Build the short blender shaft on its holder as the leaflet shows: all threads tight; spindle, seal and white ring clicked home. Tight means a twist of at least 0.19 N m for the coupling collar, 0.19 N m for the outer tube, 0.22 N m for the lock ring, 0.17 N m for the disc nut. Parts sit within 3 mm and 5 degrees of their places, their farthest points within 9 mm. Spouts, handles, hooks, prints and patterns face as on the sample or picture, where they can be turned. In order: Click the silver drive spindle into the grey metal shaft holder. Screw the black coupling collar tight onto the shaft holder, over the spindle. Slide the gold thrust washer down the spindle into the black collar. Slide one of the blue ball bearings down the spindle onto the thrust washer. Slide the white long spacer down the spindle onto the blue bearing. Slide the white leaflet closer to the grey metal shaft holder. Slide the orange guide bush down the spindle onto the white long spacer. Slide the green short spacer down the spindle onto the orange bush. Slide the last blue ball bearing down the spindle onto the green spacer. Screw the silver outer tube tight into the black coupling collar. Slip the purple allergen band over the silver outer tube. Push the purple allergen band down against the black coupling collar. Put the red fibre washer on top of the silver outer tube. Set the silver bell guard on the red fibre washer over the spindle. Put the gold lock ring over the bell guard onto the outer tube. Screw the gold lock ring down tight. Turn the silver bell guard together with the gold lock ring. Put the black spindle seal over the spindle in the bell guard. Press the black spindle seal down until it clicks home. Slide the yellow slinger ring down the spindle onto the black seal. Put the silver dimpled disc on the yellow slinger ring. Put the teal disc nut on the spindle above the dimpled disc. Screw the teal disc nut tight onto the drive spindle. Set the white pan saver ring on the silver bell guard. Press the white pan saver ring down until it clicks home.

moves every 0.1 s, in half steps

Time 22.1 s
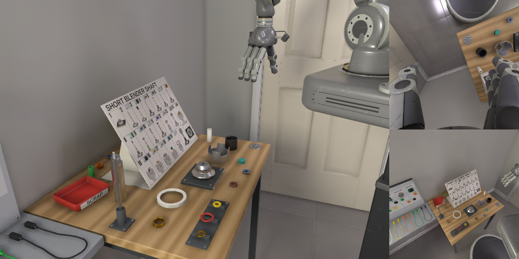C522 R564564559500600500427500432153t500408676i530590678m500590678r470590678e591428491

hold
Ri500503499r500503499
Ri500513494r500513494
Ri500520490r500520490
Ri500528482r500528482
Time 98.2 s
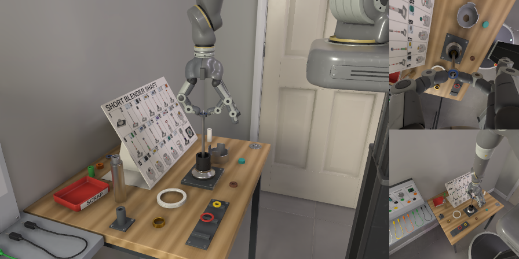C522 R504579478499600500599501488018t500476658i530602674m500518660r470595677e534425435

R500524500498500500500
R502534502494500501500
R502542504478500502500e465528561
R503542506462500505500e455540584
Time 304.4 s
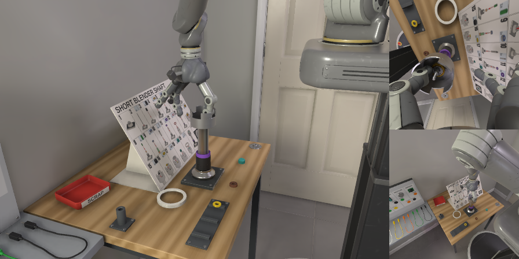C522 R495580484502600499427502568092t500441676i530625657m500556678r470624657e520444417

R499504506502524504500t500504500
hold
hold
R496494500
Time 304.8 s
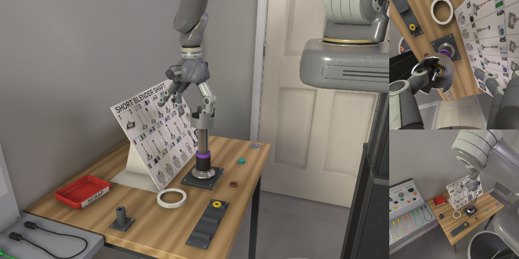C522 R495579485501600499430502572092t500441675i530625657m500556678r470624657e520444417

R496482500t500505501
R498464500502502502500
R500452500t500501500e525478484
R500458500t500498500
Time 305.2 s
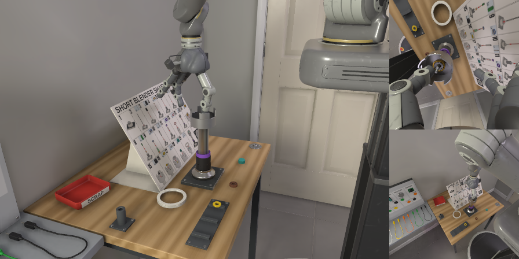C522 R495571485500600500431500572089t500444676i530625657m500556678r470624657e524440415

R500474498500496500500t500499500m500495500
R506490495500476500500m500488496
R511500491500450500500m500488495
R515504491500428500500m500487490e513478515
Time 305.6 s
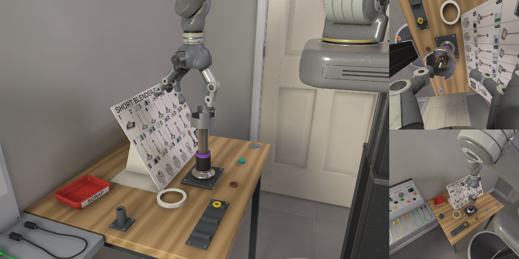C522 R497569484500600500414500551078t500444676i530625657m500544674r470624657e527437414

R515504491500414498500t500504500i500499500m500489494r500500501e514476519
R513504491500410498500t500520498i500497503m500475495r500497503e511480513
R517506492500408500500t500536492i500493506m500461483r500493506e509484511
R519506492500406500500t500544486i500493506m500455470r500493506
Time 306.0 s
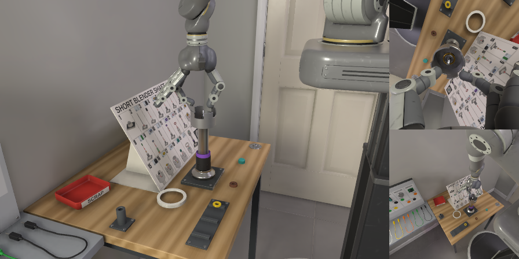C522 R500570481500600500401500484021t500468673i530621661m500512661r470621660e530432418

R515504493500406500500t500492500i500502498m500512494r500503498
R513504491500408500500t500485497i500505496m500531505
R513504489500406500500t500481491i500510492
R513504491500404500500t500493488i500505496m500516503
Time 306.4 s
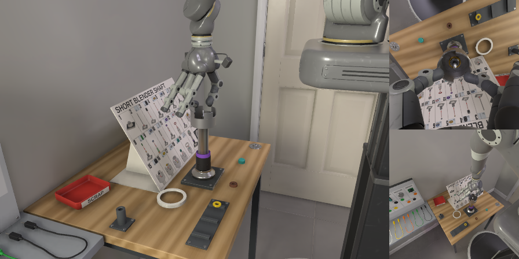C522 R503571479500600500437500422043t500465664i530623658m500532660r470624657e532428421

R510502495500402500500
R504500498500400500500i500501499
R500500500500398500500t500499498
R500500500500398500500
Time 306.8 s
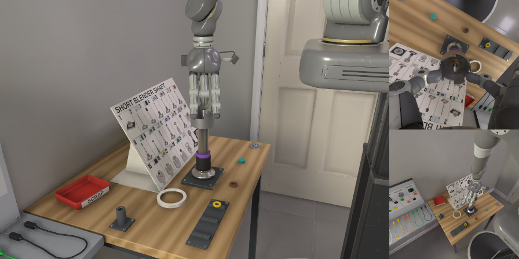C522 R504572479500600500510500400048t500463658i530625657m500534660r470624657e534424427

R498500500500400500500t500500499
R500500500500400500500
R500500500500398500500
R500500500500396500500
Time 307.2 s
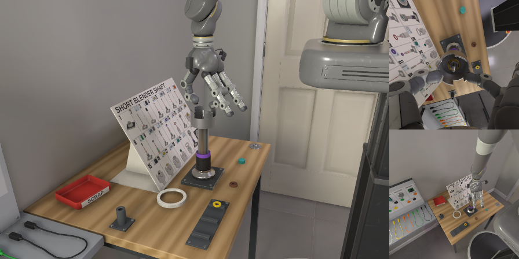C522 R504572479500600500577500437048t500463658i530625657m500534660r470625657e536421433

R500500500500394500500
R500498500500394500500
R500498500500408500500
R500500500500428500500
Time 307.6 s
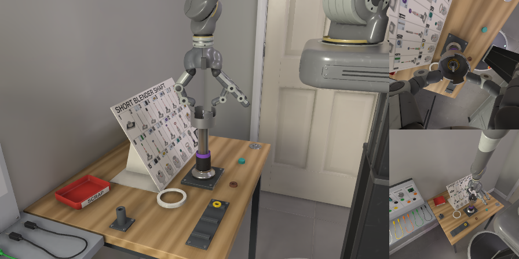C522 R503571479500600500600500506048t500463658i530625657m500534660r470625657e538418440

R500500500500454500500
R500500500
hold
hold
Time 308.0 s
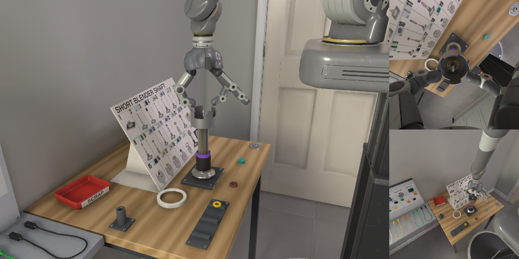C522 R504571479500600500598500520048t500463658i530625657m500534660r470625657e538418442

hold
R500500500500508500500
R500500500500518500500
R500502498500534500500
